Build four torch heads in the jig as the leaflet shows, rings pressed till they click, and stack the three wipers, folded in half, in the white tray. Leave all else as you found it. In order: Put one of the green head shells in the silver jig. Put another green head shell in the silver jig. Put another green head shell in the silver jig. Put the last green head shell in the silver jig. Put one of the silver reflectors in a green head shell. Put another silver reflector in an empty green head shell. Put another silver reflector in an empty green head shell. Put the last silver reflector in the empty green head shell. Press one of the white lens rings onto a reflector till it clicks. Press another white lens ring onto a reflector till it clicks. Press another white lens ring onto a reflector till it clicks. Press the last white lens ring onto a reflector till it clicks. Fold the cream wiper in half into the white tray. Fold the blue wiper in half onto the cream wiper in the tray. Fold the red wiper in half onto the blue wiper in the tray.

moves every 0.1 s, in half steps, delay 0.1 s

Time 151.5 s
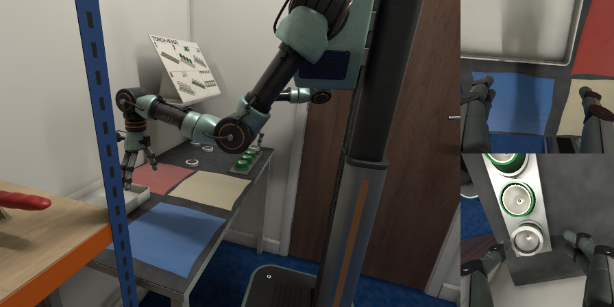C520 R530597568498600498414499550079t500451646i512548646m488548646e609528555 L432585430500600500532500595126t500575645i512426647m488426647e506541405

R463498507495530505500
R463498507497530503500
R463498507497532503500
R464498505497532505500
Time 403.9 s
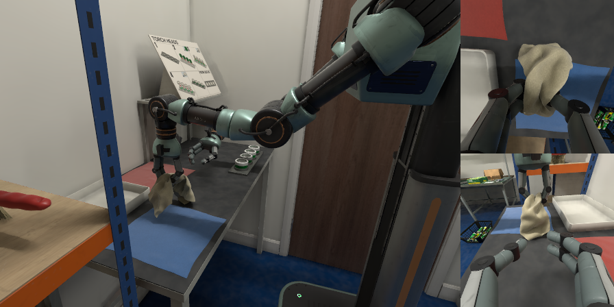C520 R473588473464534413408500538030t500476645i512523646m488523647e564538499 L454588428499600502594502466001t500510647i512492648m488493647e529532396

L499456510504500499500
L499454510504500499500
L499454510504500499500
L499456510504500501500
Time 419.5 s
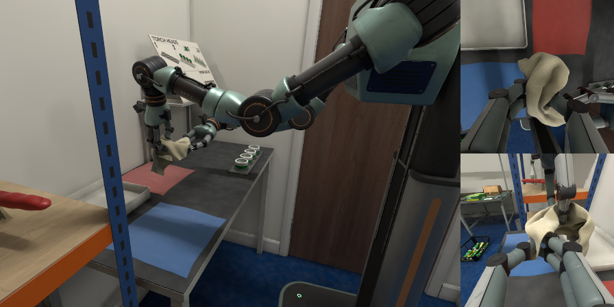C520 R468567448459525412410500543000t500494645i512503647m488500646e570545482 L449563438501596527543475587000t500508646i512493648m488494647e521526394

R504492501 L499510487499502502500
R502492501502498499500 L502506492
L502502494
L501500496
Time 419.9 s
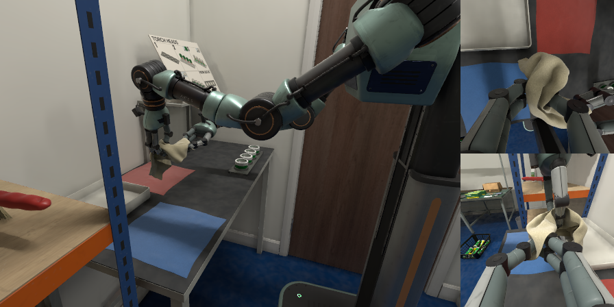C520 R468566449460527413409500542000t500494645i512503647m488500646e569544482 L449566435500596527545476586000t500508646i512493648m488494647e522527393

hold
hold
hold
hold
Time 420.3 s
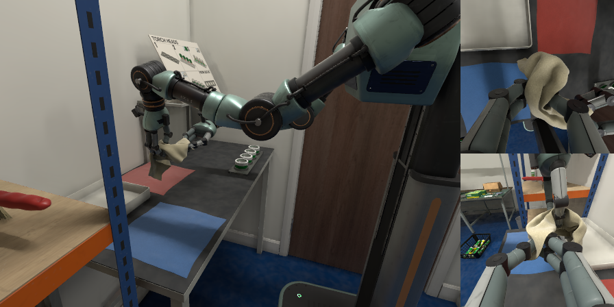C520 R468566449460527413409500542000t500494645i512503647m488500646e569544482 L449566435500596527545476586000t500508646i512493648m488494647e522527392

L502498499500502500500t500472482i500523487m500521488
Lt500494495i500501497m500500497
L501498496t500528501i500470501m500470501
L500498494t500542501i500461501m500456500
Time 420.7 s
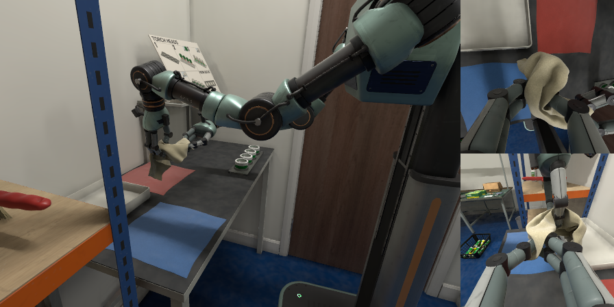C520 R468566449460527413409500542000t500494645i512503647m488500646e569544482 L449566435501596527545476586000t500509645i512491647m488492647e522527392

L498500491t500544501i500461501m500456500
L499500489t500528498i500472498m500473498
L501500490t500512498i500486498
L501500490
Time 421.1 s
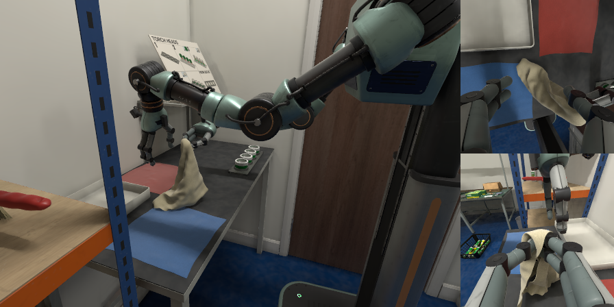C520 R468566449460527413409500542000t500494645i512503647m488500646e569544482 L448566433501596527545476586085t500552646i512451648m488449647e521527391

L499500489i500498499m500499500
L499498487
L498496485499504502500
L498492483499506502500
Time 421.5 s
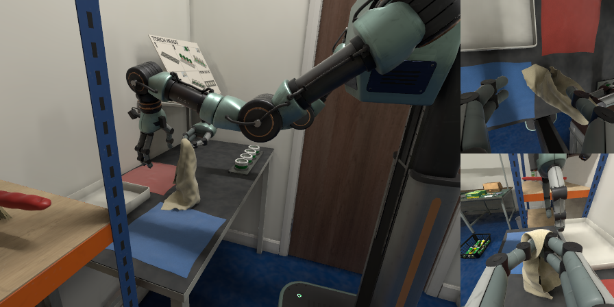C520 R468566449460527413409500542000t500494645i512503647m488500646e569544482 L447566431501596527546476586090t500554646i512447647m488447647e521528390

L497488481499510502500
L496484478499512502500
L496484476499514502500
L496484476499514502500
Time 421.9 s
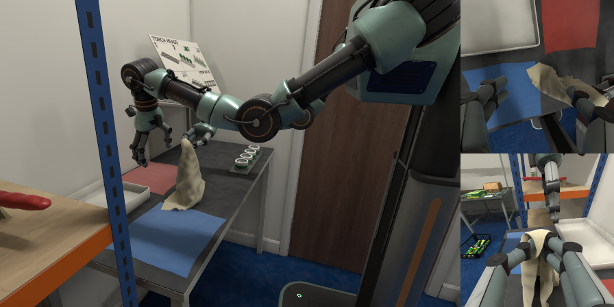C520 R468566449460527413409500542000t500494645i512503647m488500646e569544482 L446564426501596526553477582090t500554646i512447647m488447647e519527387

L497482474499514504500
L496482476501514504500
L497484479499512502500
L498486483499510502500
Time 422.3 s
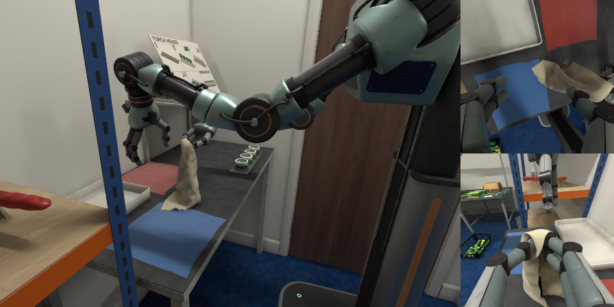C520 R468566449460527413409500542000t500494645i512503647m488500646e569544482 L445561421502596526561478576090t500554646i512447647m488447647e518527384

L499490489499508502500
L502494494
hold
L502498499
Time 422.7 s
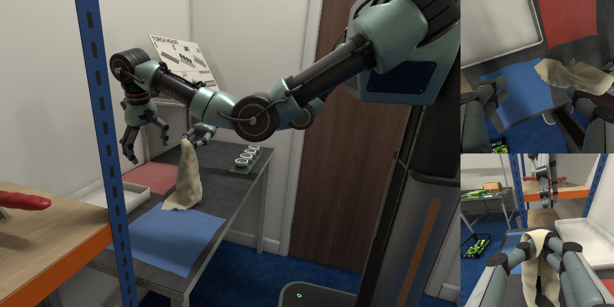C520 R468566449460527413409500542000t500494645i512503647m488500646e569544482 L444559419502597526565479573090t500554646i512447647m488447647e517526383

L502498499
hold
hold
hold
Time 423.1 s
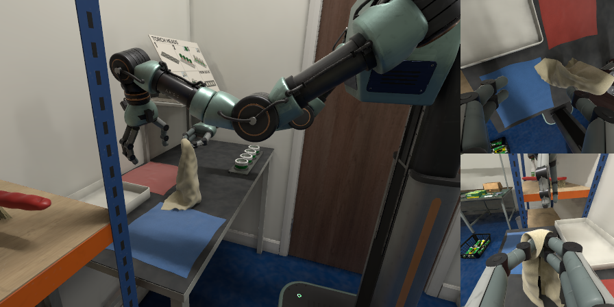C520 R468566449460527413409500542000t500494645i512503647m488500646e569544482 L444560419502597526565479573090t500554646i512447647m488447647e517526383

hold
L503498503
hold
hold
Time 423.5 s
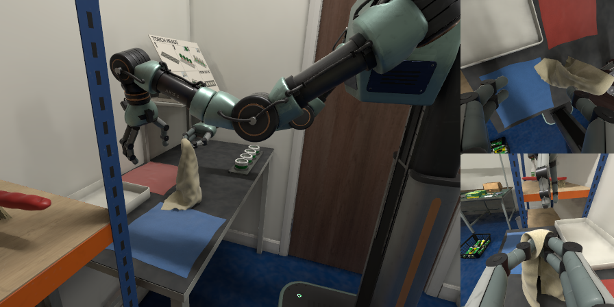C520 R468566449460527413409500542000t500494645i512503647m488500646e569544482 L444560419502597526565479573090t500554646i512447647m488447647e517526383

hold
hold
hold
hold
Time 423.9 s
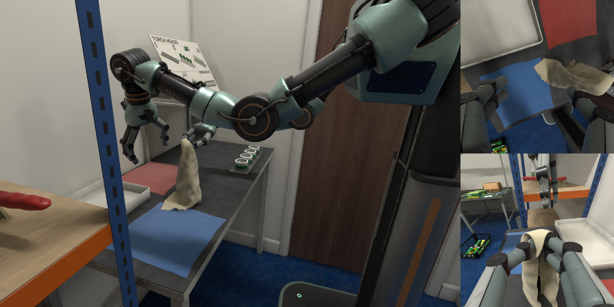C520 R468566449460527413409500542000t500494645i512503647m488500646e569544482 L444560419502597526565479573090t500554646i512447647m488447647e517526383

hold
hold
hold
hold
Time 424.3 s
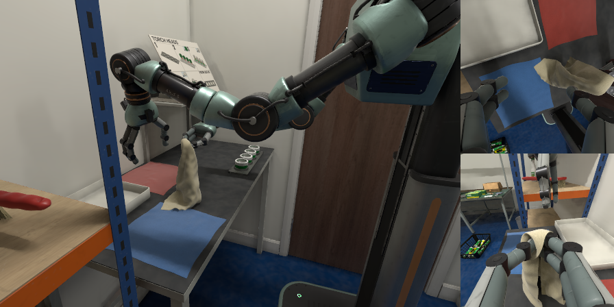C520 R468566449460527413409500542000t500494645i512503647m488500646e569544482 L444560419502597526565479573090t500554646i512447647m488447647e517526383

hold
hold
hold
hold
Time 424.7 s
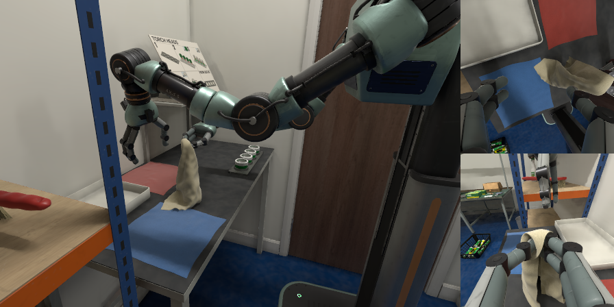C520 R468566449460527413409500542000t500494645i512503647m488500646e569544482 L444560419502597526565479573090t500554646i512447647m488447647e517526383

hold
hold
hold
R504494501502500501500 L504498499502504501500t500497500i500502500m500502500
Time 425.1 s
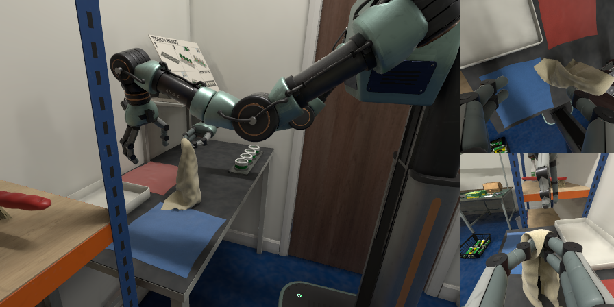C520 R468566449460527413409500542000t500494645i512503647m488500646e569544482 L444560419502597526565479573090t500554646i512447647m488447647e517526383

R503492503504502499500 L507498498503506503500t500489500i500510500m500510500
R502486507509502498500 L509500496505510505500t500487500i500512500m500512500
R503482511511502497500 L513500497507514506500t500490500i500512500m500512500
R505476514514502495500 L515502498511518507500t500495500i500512500m500512500
